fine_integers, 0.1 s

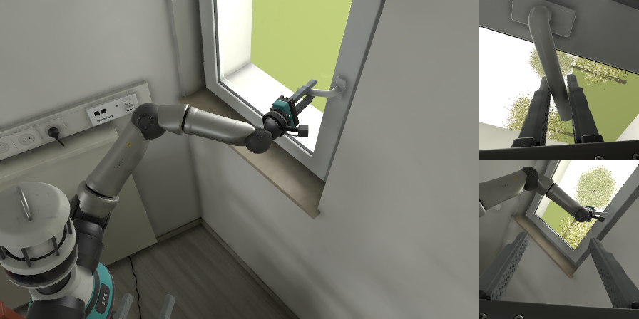R 258 -84 1527, 15 99 -7, 91 -11 41, 80. L 593 504 1496, 63 77 4, 31 -20 -93, 20. Camera 426 -289 2235, -2 59 -80, 100 4 0
25821,-8418,152744,-11623,-15248,-15725,8000,59291,50368,149649,-15718,2423,-8384,2024

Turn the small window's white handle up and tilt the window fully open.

25652,-8402,152822,-11627,-15257,-15735,8000,58609,51001,152958,-14322,4791,-6029,0
